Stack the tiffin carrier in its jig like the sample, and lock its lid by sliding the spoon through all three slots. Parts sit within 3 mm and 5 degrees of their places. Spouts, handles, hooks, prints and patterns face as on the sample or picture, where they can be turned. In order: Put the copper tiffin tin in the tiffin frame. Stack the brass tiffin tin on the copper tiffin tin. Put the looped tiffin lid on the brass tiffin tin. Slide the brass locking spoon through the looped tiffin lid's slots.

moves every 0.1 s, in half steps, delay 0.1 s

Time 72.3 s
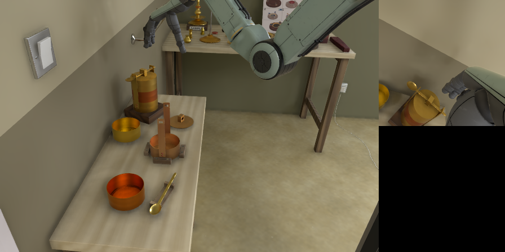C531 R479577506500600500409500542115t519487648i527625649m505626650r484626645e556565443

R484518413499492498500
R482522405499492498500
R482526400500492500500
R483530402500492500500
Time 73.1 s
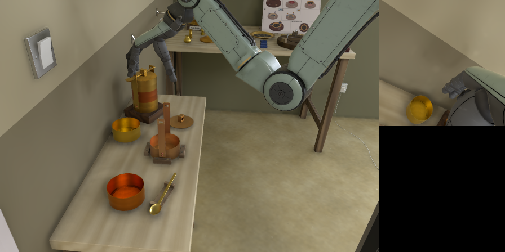C531 R471588464501600500405501530115t519487648i527625649m505626650r484626645e562576419

R484532404498492501500
R482534405498492501500
R482534405500492500500
R483534407500492500500
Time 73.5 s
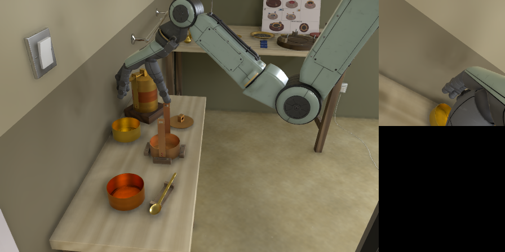C531 R467596442501600500403501525115t519487648i527625649m505626650r484626645e567579410

R484536408497492499500
R483538411497492499500
R484540413498492501500
R485544415498492501500
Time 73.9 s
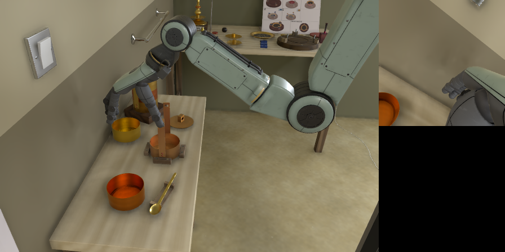C531 R464604422502600500402502519115t519487648i527625649m505626650r484626645e570580404

R484546417500492500500
R486550421500492500500
R487554432498492501500
R490558444498494501500
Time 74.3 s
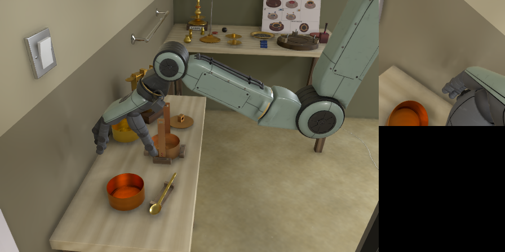C531 R460616404503600500401502513115t519487648i527625649m505626650r484626645e572581400

R494552464498494501500
R498540483
R499524494
hold
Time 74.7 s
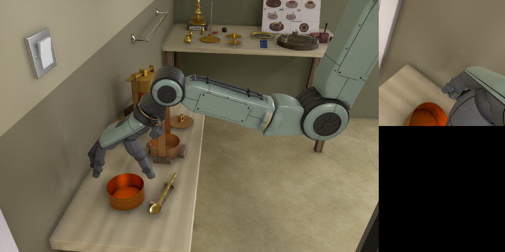C531 R459625399502600500401502510115t519487648i527625649m505626650r484626645e573581400

hold
R501502502
R499512503
R499522503499498498500
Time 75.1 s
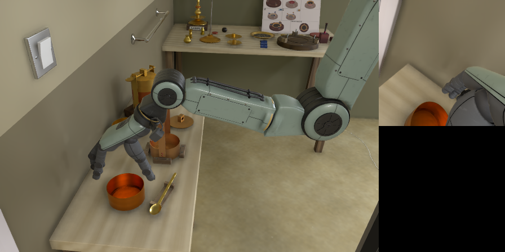C531 R459626399502600500401502510115t519487648i527625649m505626650r484626645e574581400

R501528502
R501532502
R501532502
R500532500t500502501i500498501m500498500r500498500
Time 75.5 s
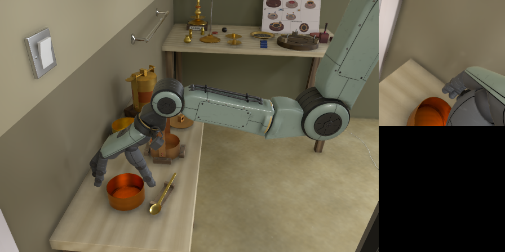C531 R459633399503600499400503509115t519487648i527625649m505626650r484626645e574581400

R500528500t500505501i500495501m500495500r500495500
R500522500t500508501i500492501m500492500r500492500
R500512500t500509500i500491500m500490500r500490500
Rt500510500i500491500m500489500r500490500
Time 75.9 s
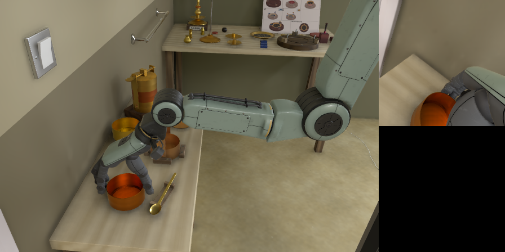C531 R459638399503600499400503509101t520496649i527616650m505617650r484617645e574581400

Rm500496500r500495500
Rt500509501i500496500m500497500r500495500
Rt501524501i500488501m500493500r500496500
Rt502539498i499479501m500488500
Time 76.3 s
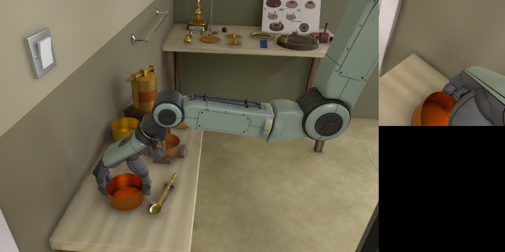C531 R459638399503600499400503509090t520503649i527611650m505612650r484610645e574581400

Rt502541496i499476500m500487499
Rt502541496i499475500m500485499r500499500
Rr500498500
hold
Rm501485499r500499500
hold
R500498500
R500486500
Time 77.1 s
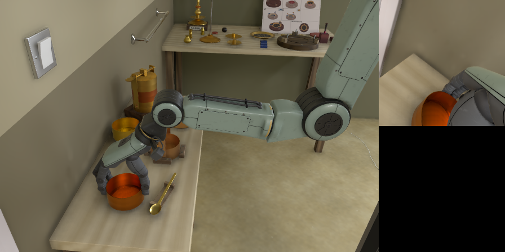C531 R459638399503600499400503509088t520505649i527612650m505613650r484607645e574581400

R501468502
R502446504
R504426507
R505412513
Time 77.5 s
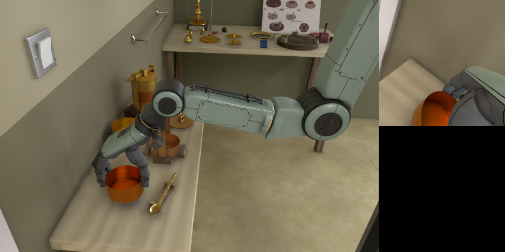C531 R460627400503600499400503510088t520505649i527612650m505613650r484607645e574581400

R506408519
R512408530t501540495i499474500
R518412540
R523422554
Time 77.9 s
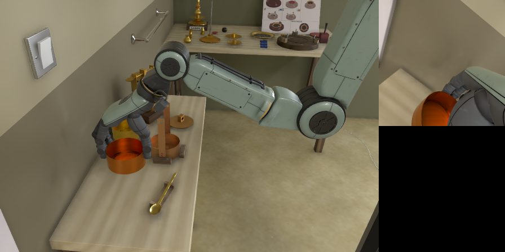C531 R463607407502600499400502510088t520505649i527612650m505613650r484607645e572580401

R527436565
R533452576
R535464584
R536476585
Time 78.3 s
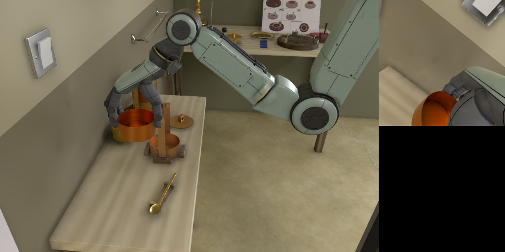C531 R470596423502600499400502509088t519505649i527612650m505613650r484607645e571580406

R537486587
R538492586502502499500
R537496584
R533502576
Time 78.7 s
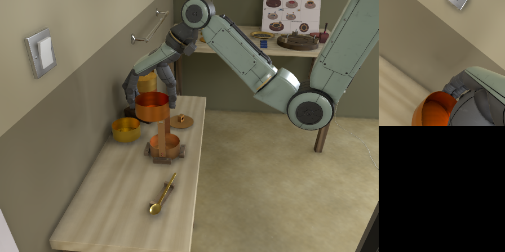C531 R478594442503600499401503510088t519505649i527612650m505613650r484607645e572580410

R526506563
R519512542
R511514524
R505510509
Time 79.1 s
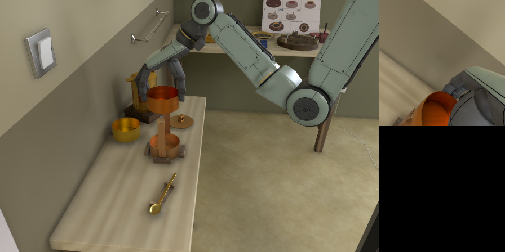C531 R482597452503600499401503510088t519505649i527612650m505613650r484607645e574580413

hold
hold
hold
R499504498
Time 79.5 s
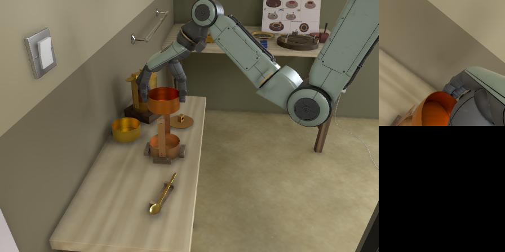C531 R483597453503600500401503510088t519505649i527612650m505613650r484607645e574580413

R499510498
R500516500
R500524500
R500538500
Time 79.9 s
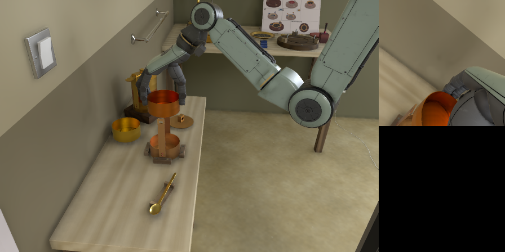C531 R482601453503600500401503510088t519505649i527612650m505613650r484607645e575580412

R502552499
R500560500
R500566500
R502566499
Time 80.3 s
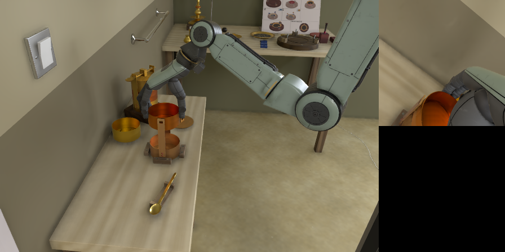C531 R482615453503600499401503510088t519505649i527612650m505613650r484607645e579581409

R500562500
R500552500
R502538499
R502524499
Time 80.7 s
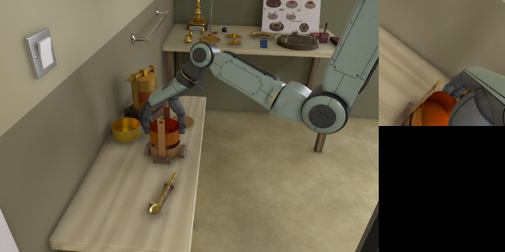C531 R482627453503600499401503510088t519505649i527612650m505613650r484607645e582582407

R500514500
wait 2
R500502500t502530498i499480500m501488499
Rt500510500i500493500m500496500
R502502499t500499500i500501500m500501500
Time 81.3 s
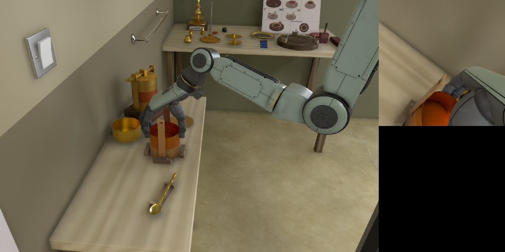C531 R482628453503600500401503510089t519504649i527612650m505613650r484607645e582582407

Rr500501500
Ri500501500m500501500r500502500
Rt500501500i500501500m500501500
Rt500498500i500503500m500503500r500504500
Rt500491500i500507500m500507500r500509500
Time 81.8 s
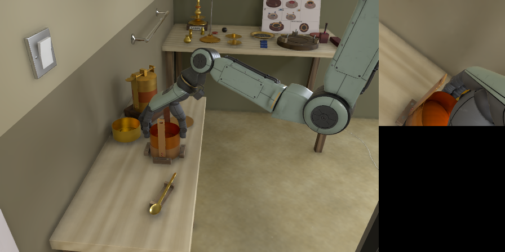C531 R482629452503600500401503510094t519502649i527615650m505616650r484609645e582582407

Rt500489500i500504501m500507500r500512500
Rt500493500i500503500m500504500
Rm501500500
Rm500499500
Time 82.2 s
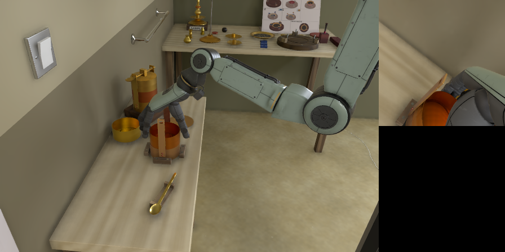C531 R482629452503600500401503510111t519491649i528620650m505622650r484621646e582582407

hold
hold
R500484500t500497499i500503499m500503500r500504500
R500466500
R498448501500502500500t500497499
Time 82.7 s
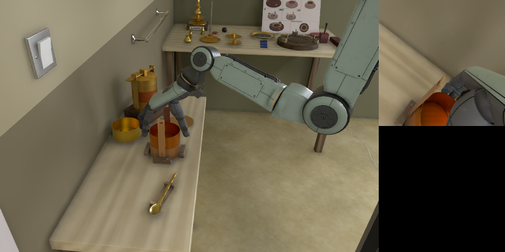C531 R482625452503600500401503510114t519490648i528623649m505623650r484624646e582582407

R495440503498506501500
R483458511498518501500
R472486520498528501500
R462498523497532504500
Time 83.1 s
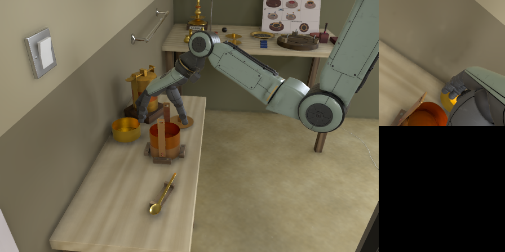C531 R479616455502600498403502523115t519488648i528624649m505624650r484625646e578581409

R461502524498534505500
R462502526500534504500
R462502526499534503500
R462504526497534504500
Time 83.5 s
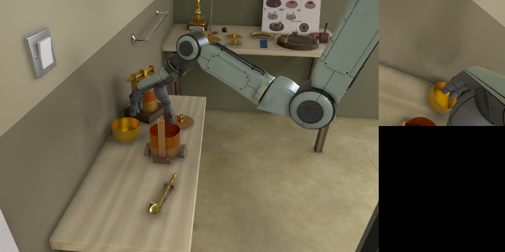C531 R470617461499600497412500548115t519488648i528624649m505624650r484625646e572580411

R462504526498532505500
R462504526500532504500
R462504526499534503500
R462506523499534503500
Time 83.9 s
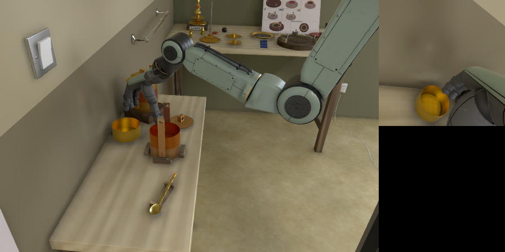C531 R461618466495600496428499569115t519488648i528624649m505624650r484625646e565578414

R462506523500532504500
R465508524500532504500
R469510522499532503500
R469510519499532503500
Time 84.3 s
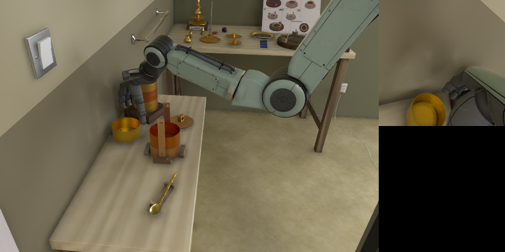C531 R453620472491600496447499585115t519488648i528624649m505624650r484625646e556574416

R471510518499530503500
R475514516499530503500
R476516515499530503500
R482520512499528503500
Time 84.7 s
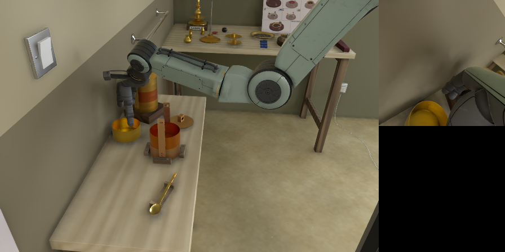C531 R447623476489599498469499595115t519488648i528624649m505624650r484625646e547570418

R487520509499524503500
R493518504499518503500
R498512501499512503500
R500506500
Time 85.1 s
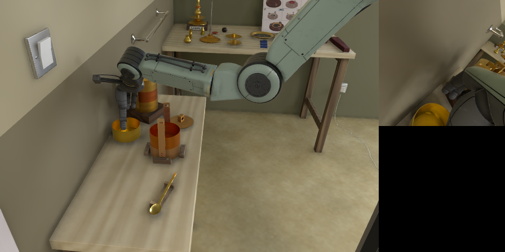C531 R445627477487599498484499599115t519488648i528624649m505624650r484625646e543567418

hold
hold
hold
R502512499
R504526498
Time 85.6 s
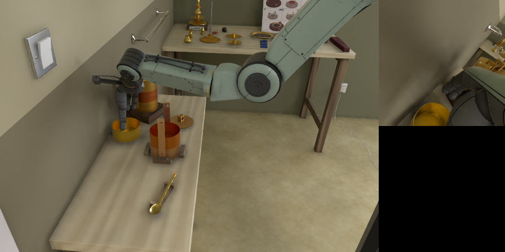C531 R445627477486599499484499599115t519488648i528624649m505624650r484625646e543567418

R504532498
R501532497t500505501i500495501m500498500r500499500
R500530500t500509501i500492501m500495500r500495500
R500524500t500511501i500489501m500492500r500492500
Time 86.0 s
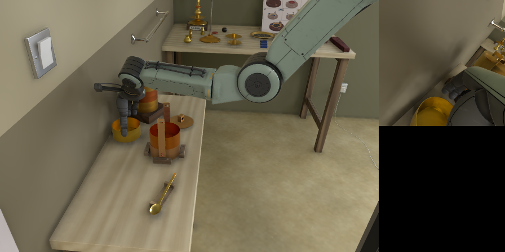C531 R445635476487599498484499599111t519491648i528621650m505623650r484624646e542567418

R500514500t500511500i500490500m500490500r500490500
Rt500504500i500496500m500489500r500490500
Rt500499500i500503500m500495500r500495500
Rt500508501i500496501m500499500r500495500
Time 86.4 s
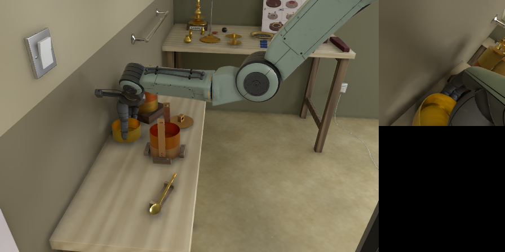C531 R445637477486599499484499599093t519500649i528612650m505612650r484612645e542567418

Rt501527500i499486501m500496500r500496500
Rt502541497i499477500m500491500
Rt502544495i499475499m501487499
Rt502542495m501486499
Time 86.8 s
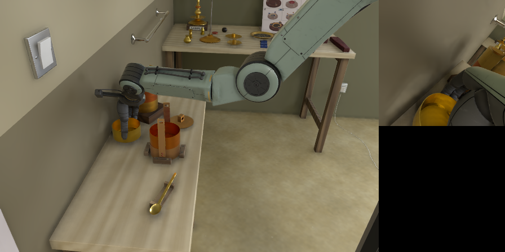C531 R445637476486599499484499599089t520504649i527611650m505613650r484608645e542567418

hold
hold
R500482500
R502464499
R504440498502496499500
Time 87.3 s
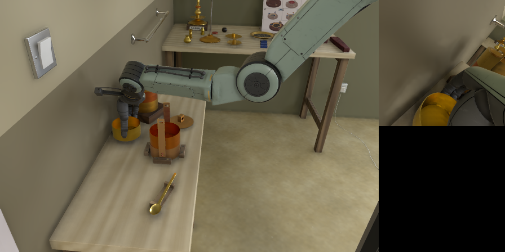C531 R445634477486599499484499599088t520505649i528612650m505614650r484608645e543567418

R509420495500492500500
R513408491500488500500
R523408487500480500500
R529414482500472500500
